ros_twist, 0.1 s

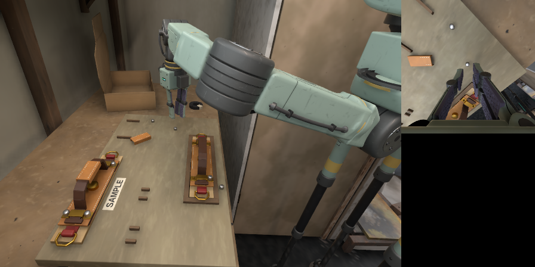R 620 -329 93, -1 1 -100, -87 -49 1, 20. Base. Camera 684 340 436, -19 -82 -53, -98 19 6

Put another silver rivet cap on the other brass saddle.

twist: {linear: {x: 0.005, y: -0.009, z: -0.045}, angular: {x: 0.00, y: 0.00, z: 0.00}}
gripper: {position: 0.020}
cmd_vel: {linear: {x: 0.000, y: 0.000}, angular: {z: 0.00}}
